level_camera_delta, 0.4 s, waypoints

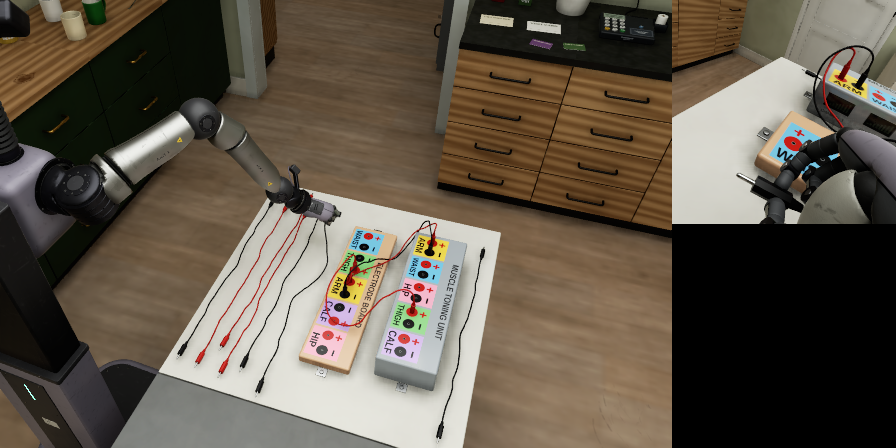R -14 1114 1180, 15 88 45, 95 -1 -32, 1, tips 14 28 90, 17 46 91, 6 37 53, -8 36 47. Base. Camera 1185, 0 69 72, 100 -1 0

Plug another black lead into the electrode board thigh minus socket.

R500500500500500500499t504512494i501489494m500500500r500499501 B563483501
